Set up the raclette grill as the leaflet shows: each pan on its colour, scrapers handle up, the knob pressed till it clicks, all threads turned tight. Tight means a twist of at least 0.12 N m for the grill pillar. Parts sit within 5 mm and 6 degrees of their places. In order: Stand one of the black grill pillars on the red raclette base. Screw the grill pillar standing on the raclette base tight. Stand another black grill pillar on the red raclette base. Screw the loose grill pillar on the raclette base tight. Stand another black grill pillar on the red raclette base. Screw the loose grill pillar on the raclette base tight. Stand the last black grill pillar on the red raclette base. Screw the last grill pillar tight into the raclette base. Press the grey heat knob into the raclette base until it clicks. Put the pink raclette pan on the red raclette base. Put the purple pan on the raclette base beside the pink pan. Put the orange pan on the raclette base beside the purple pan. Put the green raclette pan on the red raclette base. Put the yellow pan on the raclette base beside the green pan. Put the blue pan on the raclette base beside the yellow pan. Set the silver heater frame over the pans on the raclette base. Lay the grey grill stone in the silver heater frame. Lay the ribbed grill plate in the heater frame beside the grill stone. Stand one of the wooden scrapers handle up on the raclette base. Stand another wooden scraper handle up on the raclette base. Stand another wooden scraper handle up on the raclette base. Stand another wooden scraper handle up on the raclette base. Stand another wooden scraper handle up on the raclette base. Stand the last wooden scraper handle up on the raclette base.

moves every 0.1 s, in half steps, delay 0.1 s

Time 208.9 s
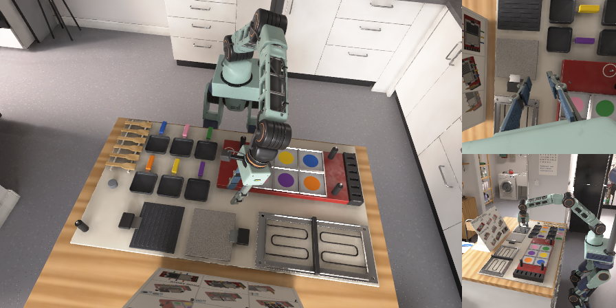C555 R504694344470595494479499598041e530612435

R381506484496480511500
R379504483494478513500
R379504483494478513500
R379506483494480511500
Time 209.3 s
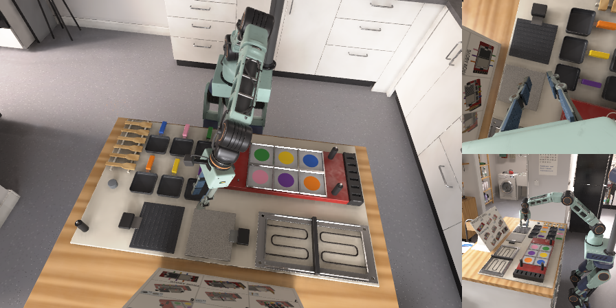C555 R477696340464592486463500593041e521611434

R379506481494480511500
R379504481494480511500
R381504484492480510500
R379506483492480510500
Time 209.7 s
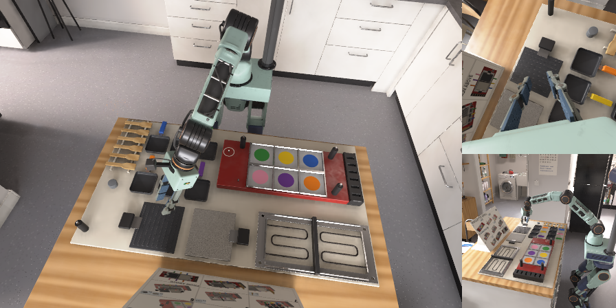C555 R450697337460589477449499586041e510613432

R381506482492480510500
R379506481492480510500
R379504481490480509500
R378504481490478509500
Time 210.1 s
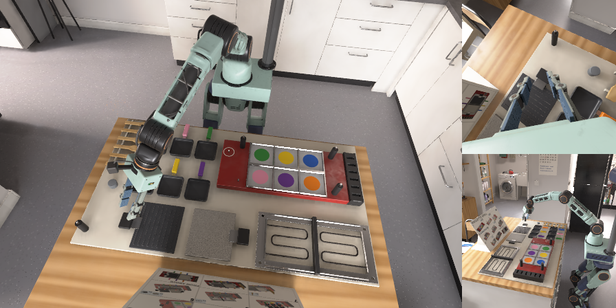C555 R423698333458584467437499578041e495617431

R379506483490478509500
R383506483489480507500
R395506485489482507500
R415508488492486506500
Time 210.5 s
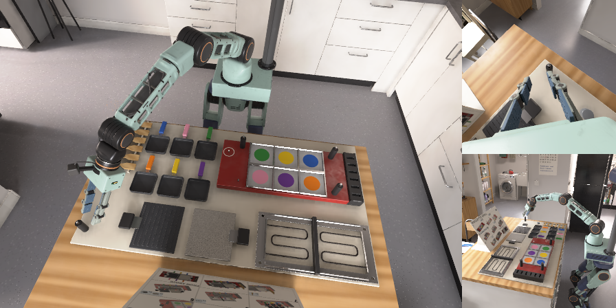C555 R397699329459579455426499567041e476626432

R444508489494490504500
R468506493495494502500
R489504496
hold
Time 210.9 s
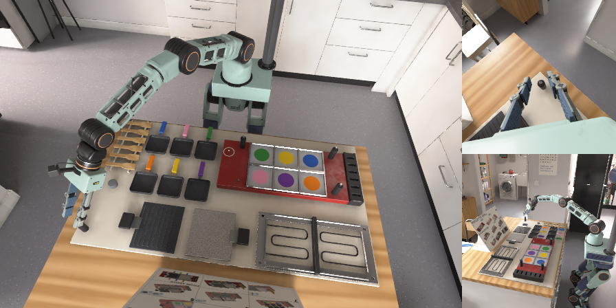C555 R386701328460577450421500562041e466636433

hold
R500500500
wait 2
R500508500
R501520498
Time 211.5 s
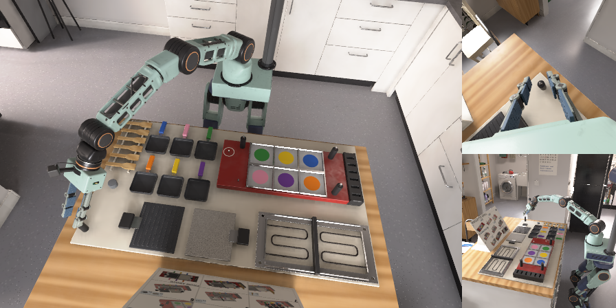C555 R386701328460577449421500562041e465636433

R501534498
R501544498
R500546500499500502500
R500542500
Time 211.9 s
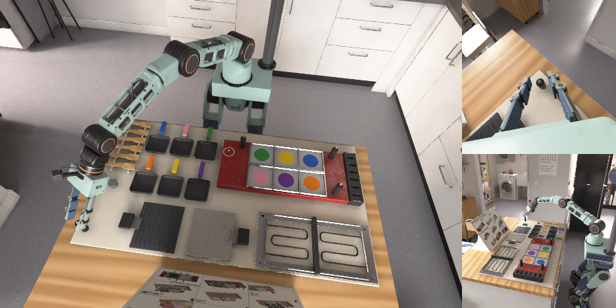C555 R386708327460577450421500562041e465638433

R500528500
R500518500
R500508500
hold
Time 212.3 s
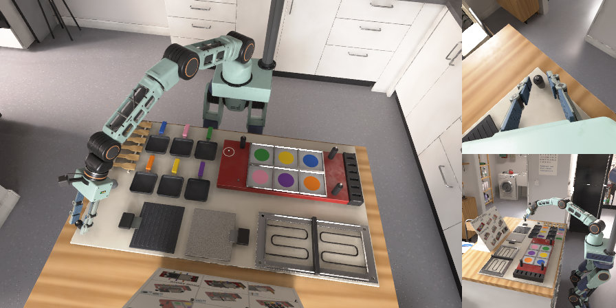C555 R386715327459576449421499562041e465640432

R500500500
R500500500500500500469
hold
hold
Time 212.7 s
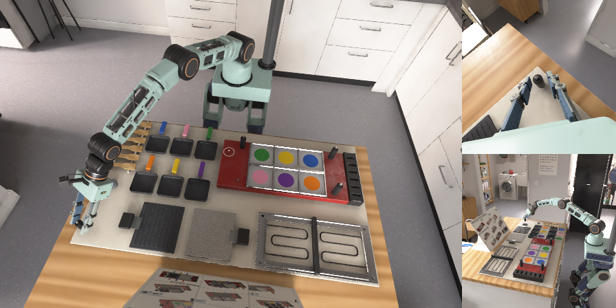C555 R386715327459576449421499562036e465641432

hold
hold
hold
hold
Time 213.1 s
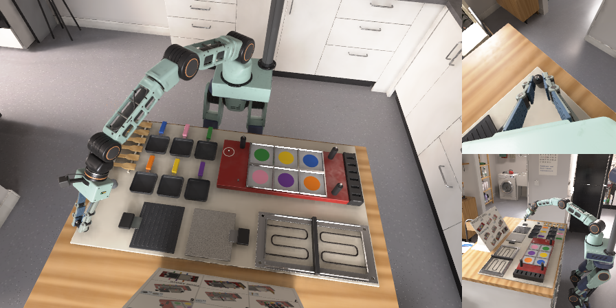C555 R386715327459576449421499562020e465641432

hold
R502494501
R506484502500498500500
R521474507500492500500
R540466514500486500500
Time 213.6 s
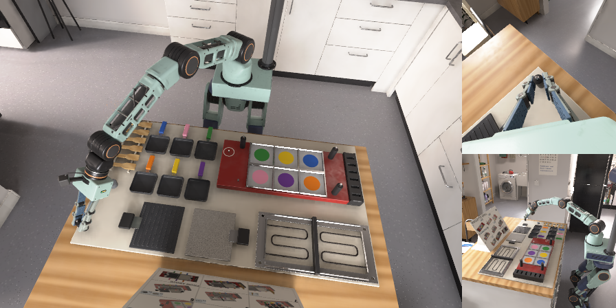C555 R387713328460576449420499561020e465639432

R567460521500476500500
R589460529503468499500
R603464534503462499500
R611468534501460498500
